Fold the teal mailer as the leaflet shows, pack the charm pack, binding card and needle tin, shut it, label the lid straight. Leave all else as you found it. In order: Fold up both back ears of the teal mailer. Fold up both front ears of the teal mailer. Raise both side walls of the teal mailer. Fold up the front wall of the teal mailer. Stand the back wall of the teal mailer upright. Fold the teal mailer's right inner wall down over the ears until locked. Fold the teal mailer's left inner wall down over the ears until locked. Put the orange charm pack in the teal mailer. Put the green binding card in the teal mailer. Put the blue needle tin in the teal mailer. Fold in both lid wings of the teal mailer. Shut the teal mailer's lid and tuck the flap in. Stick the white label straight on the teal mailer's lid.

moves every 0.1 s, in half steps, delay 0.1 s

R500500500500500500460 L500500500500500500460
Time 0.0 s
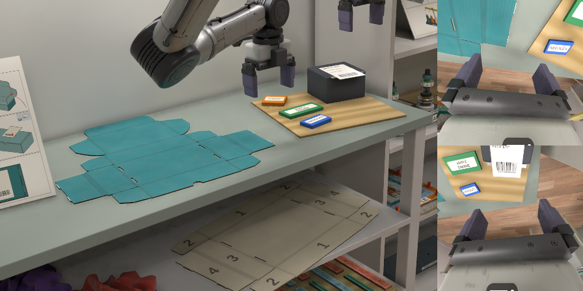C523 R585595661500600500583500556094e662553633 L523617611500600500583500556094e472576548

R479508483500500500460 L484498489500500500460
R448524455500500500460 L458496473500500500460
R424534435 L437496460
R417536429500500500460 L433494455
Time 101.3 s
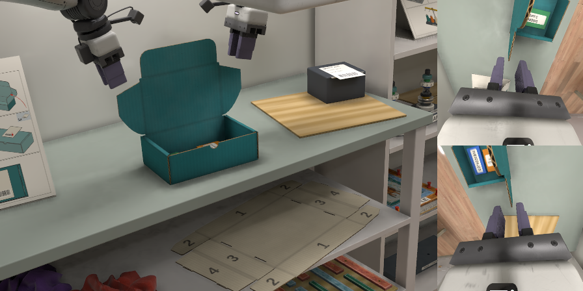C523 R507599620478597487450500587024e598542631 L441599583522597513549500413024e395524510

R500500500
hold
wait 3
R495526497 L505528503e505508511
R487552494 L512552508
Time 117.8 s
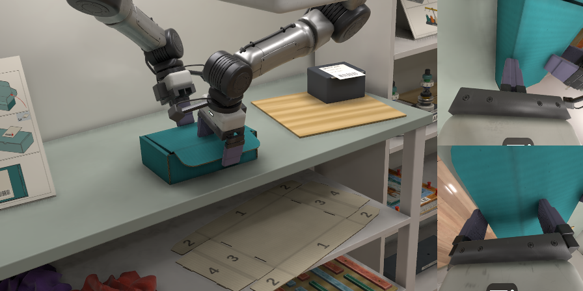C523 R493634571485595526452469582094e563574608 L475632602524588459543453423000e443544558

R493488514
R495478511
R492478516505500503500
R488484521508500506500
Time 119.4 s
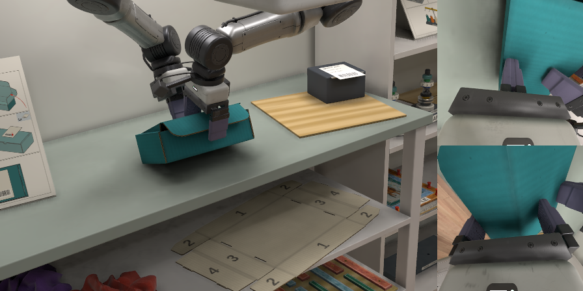C523 R487626580489598519450479584094e560567615 L473631604522590462544456422000e443543558

hold
hold
hold
hold
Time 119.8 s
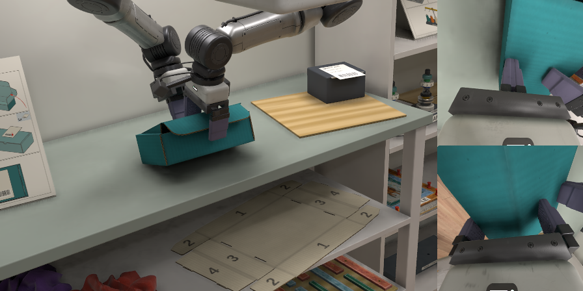C523 R486625580490598518450479584094e560567615 L473631605522590462544456422000e443543558

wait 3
R506500494 L503498492494500498500
R514496486 L504492491492498497500
R520496477498502499500 L504492486
R519500475496502499500 L505496489
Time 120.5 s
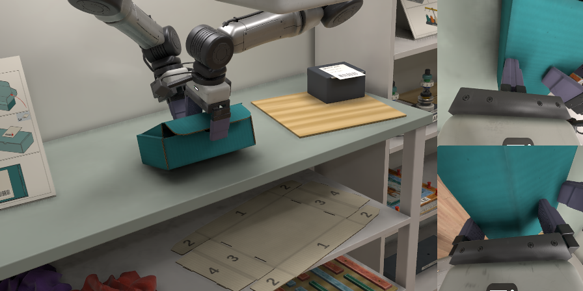C523 R488625578490598518451480584094e561568614 L474630603524588459544453424000e442543558

R515506474492502497500 L506506492
R514510476490500493500 L502512497
R514518476488500492500 L502520497498500499500
R515526474486500493500 L502524497
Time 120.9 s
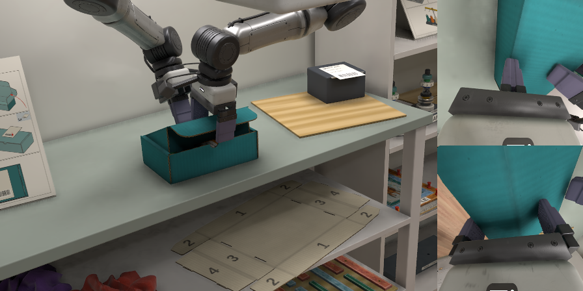C523 R491625574491599515451483585094e562570613 L474632602524588459544453424000e443545557

R513522480 L503518495
R509512487492500494500
hold
hold
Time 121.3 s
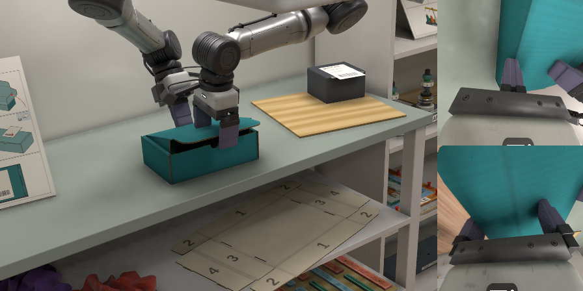C523 R492628572494599511450488586094e562571612 L474633602524588458544452424000e444546557

R512504486495502497500 L508516488
R516506484495504497500 L509518482
R514506486
L511520481
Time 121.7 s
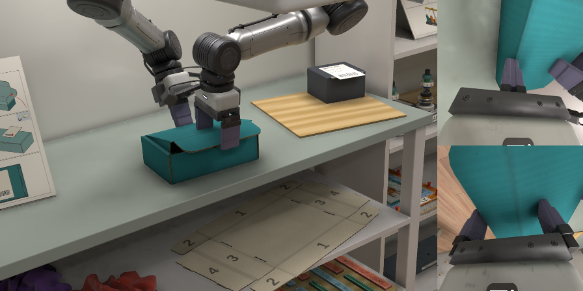C523 R493628571495599509452489587094e563572611 L474633602524588459544453424000e443545557

hold
hold
R503502499500500500500
R501500506503500502500
R499498509510500507500
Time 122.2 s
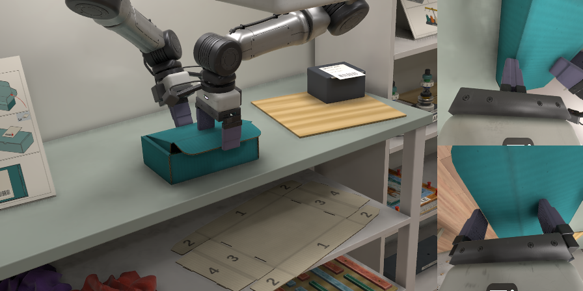C523 R493628572494599510452488587094e563571612 L474633602524588459544453424000e443545557

R498494506516500508500
R496492509518500509500
R494492513518500509500
R492494516514500507500
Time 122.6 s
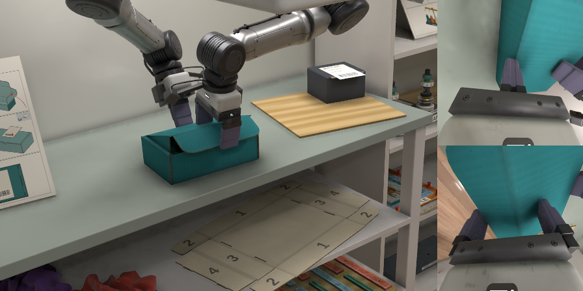C523 R492627574488597522453475584094e563571612 L474633602524588459544453424000e443545557

R492496516511500505500
R494496513507502504500
hold
hold
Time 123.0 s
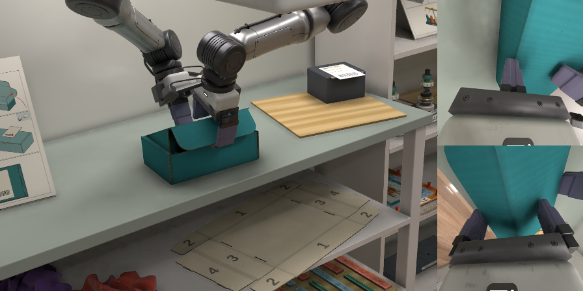C523 R490626577485595526454470583094e562570613 L474633602524588459544453424000e442545557

R501502498
R500502500
R495502511500500500500
R488502521498500499500
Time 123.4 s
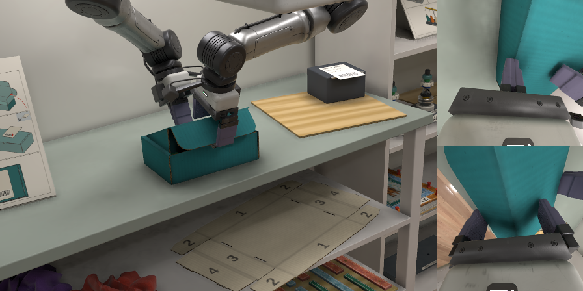C523 R490626577485595526453470583094e562570613 L474633602524588459544453424000e442545557

R487504527493500496500e491482513
R486506529488500492500
R486510529482502491500
R488514525480500491500
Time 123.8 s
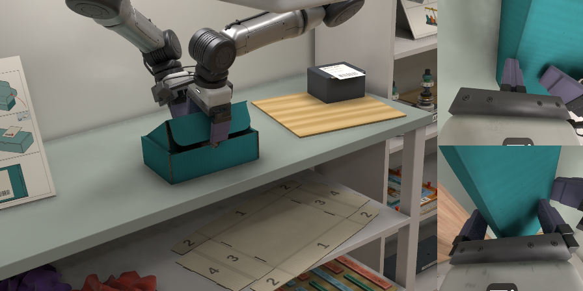C523 R487627583490598518452480586094e561567615 L474633602524588459544453424000e443545557

R492512516480498501500
R498506506479498513500
R503504499479496524500
R506506499477494530500
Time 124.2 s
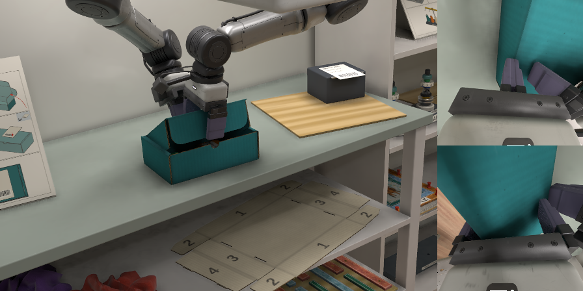C523 R485628586483598503452488587094e566566617 L474633602524588459544453424000e443545557

R507506497477494535500
R508506496479496534500
R509506494482496531500
R511504491483496525500
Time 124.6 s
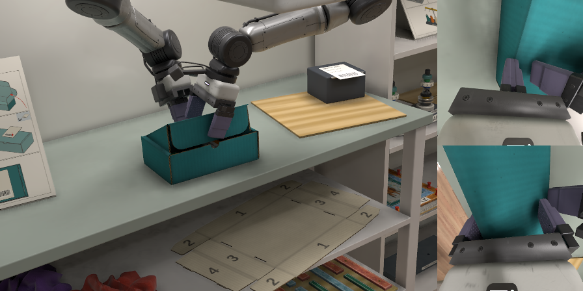C523 R486628585459591490451488586094e580568617 L474633602524588459544453424000e443545557

R514504483487498515500
R518504476
R517504475
L507522486
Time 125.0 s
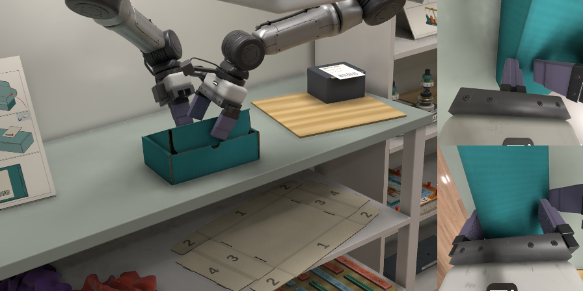C523 R487627584452587486451487586094e585568616 L475633601524588458544452424000e443545557

R510506485
hold
hold
R527496453502502482500 L503518492
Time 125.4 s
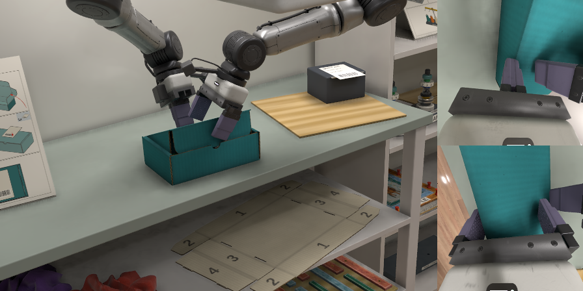C523 R487627584452587486451487586094e585568616 L475633601524588458544452424000e443546557

R542488422508504467500 L503518495
R542494420511504462500 L502520494
R528510444511504462500e441516484
R515524467514504461500
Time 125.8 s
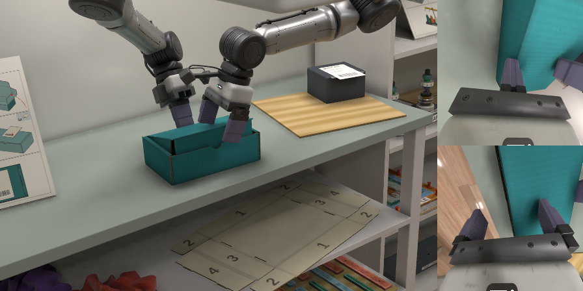C523 R494627571474597495451492587094e577572613 L475633602524587458544452424000e444546557

R507534483515502464500
R503534488513502470500
R503528492509502479500
R502518494502500489500
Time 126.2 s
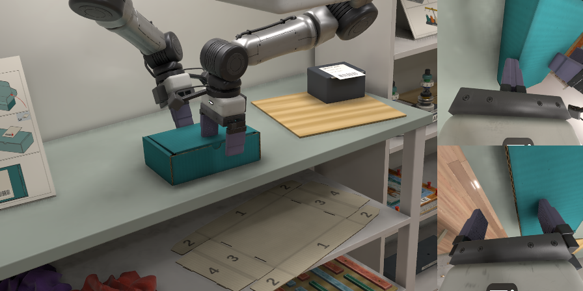C523 R495633569495600505452493587094e566574609 L474634601524588458544452424000e444547557

hold
R500504500
R500504500500500500500
hold
hold
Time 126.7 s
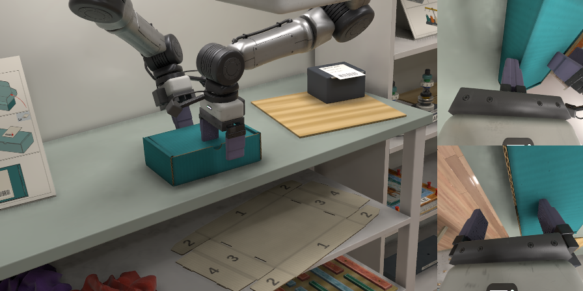C523 R495633569497600506452493587094e565574609 L475635601524588459544452424000e444547557

R500490500 L501490503
R504472501 L497474508502500501500e488474507
R523446508503500502500 L494454513510500507500
R547428520508500506500 L493442510519500511500
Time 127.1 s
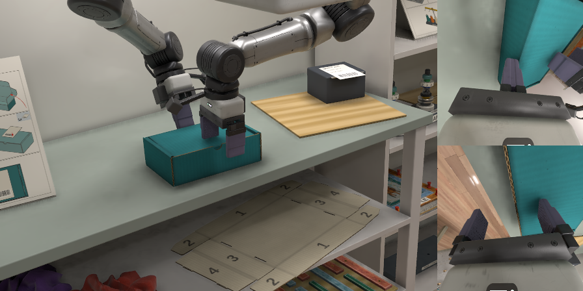C523 R496629569497600506452493587094e567573611 L474631602523589460544454423000e440542558

R570440535518502509500 L499444497526500515500
R581462552524504511492 L506450484528500516500
R586484562527504513500 L512458475529500517500e461426498
R587494568526504515500e603462526 L514464468529502517500
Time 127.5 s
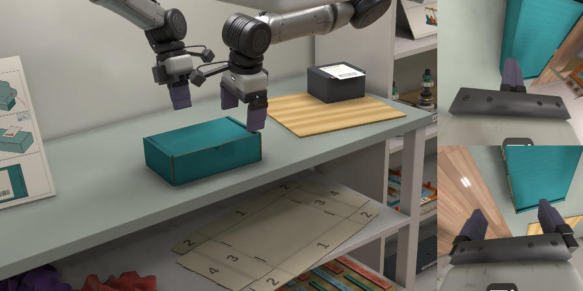C523 R511618577490597520454478586094e583566618 L475620601512597478549475416000e429526556

R587500568527504513500e604460517 L515466464529502517500e474444495
R587500568527504513492e608458507 L515468464526500515500e476466489
R588502566529502514492e608456500 L508480477516500508500e485484490
R587500568529502514492 L504494493506500502500
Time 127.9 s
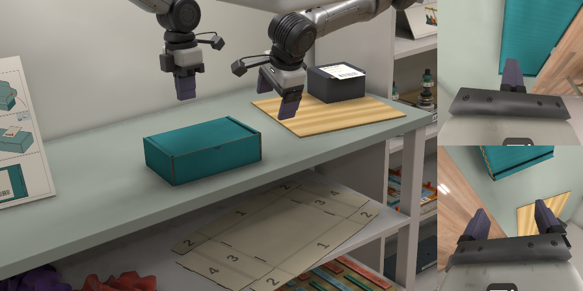C523 R529618592480590539460456581078e606557620 L477613593501600498549498413000e425517555

R587498571527504513492
R586498570527504513492
R588500566528504512492
R587498568528504512492e577444479
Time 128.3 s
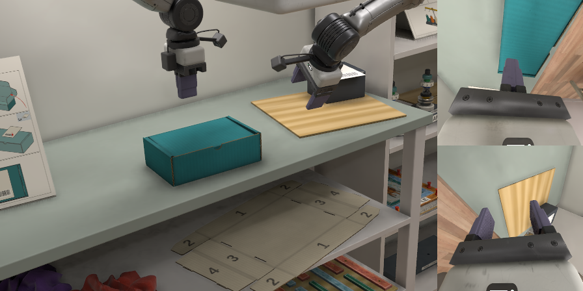C523 R548617607473578557467437570062e628546616 L478612593500600500549499413000e424517555

R587498568528504512492e568446478
R586498570530504513492e560452475
R588498566530504513492e553456475
R586498565528504512492e543460478
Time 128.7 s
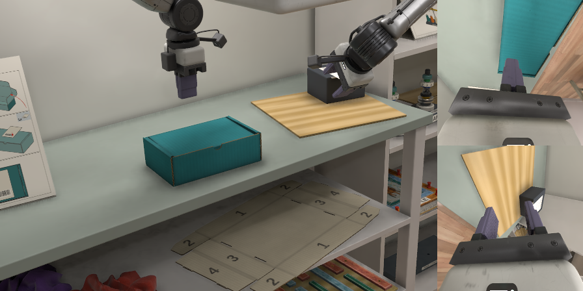C523 R567617621468561573476421556046e641536611 L478612593501600499549499413000e424517555

R584498568528504512492e532470481
R581500573528504512492e523476487
R564508581528504512492e505496496
R541518590528504512492
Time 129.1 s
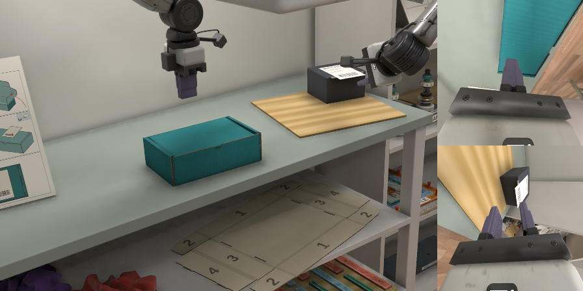C523 R584617636466541584485409538030e645531609 L478613593501600499549499413000e425517555

R507528594521502509500
R481532589514502504500
R478522558508502503500
hold
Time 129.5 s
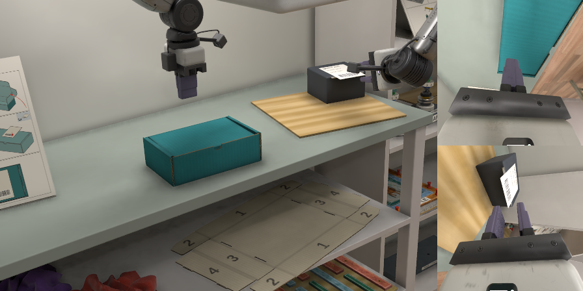C523 R585623655465527590490404525026e639538611 L478612593500600499549499413000e425517555

R500502500
hold
hold
hold
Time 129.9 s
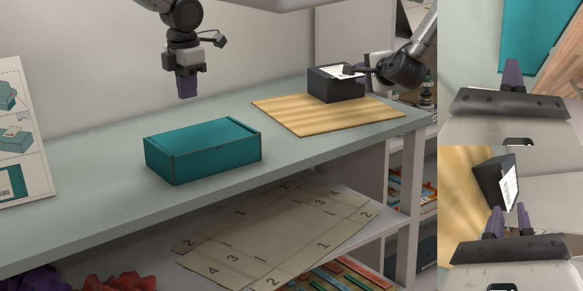C523 R585623656465527590491404525026e639538611 L478612593500600499549499413000e425517555

R497500501
R496500502
hold
R498500499
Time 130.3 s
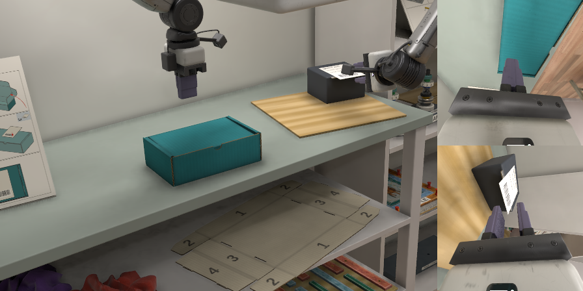C523 R585623657465527590491404525026e639539611 L478612593500600499549499413000e425517555

hold
hold
R494508516
R488516528
R484516535502500501500
